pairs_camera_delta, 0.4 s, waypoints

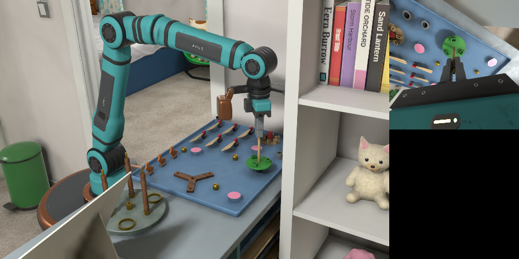R 201 9 1315, 6 90 42, 9 42 -90, 8. Camera 1494, -6 -91 -42

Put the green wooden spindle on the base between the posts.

position x=-68 y=-62 z=-63 rotation rx=-0.1 ry=-1.5 rz=-0.6 grip=-8
